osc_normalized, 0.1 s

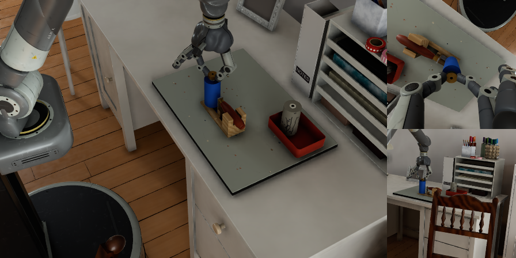R 600 -1 148, 0 1 -100, -58 82 1, 19, tips 0 -22 175, 30 110 168, 0 20 177, -30 105 172. Base. Camera 179 -978 1051, 23 64 -73, 93 -36 -2

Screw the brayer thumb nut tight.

[0.000, 0.000, 0.000, -0.012, 0.004, -0.312, 0.95, 0.000, 0.000, 0.000, 0.000, -0.014, 0.010, 0.000, 0.000, 0.000, 0.000, 0.000, 0.000, 0.000, 0.000, 0.000]
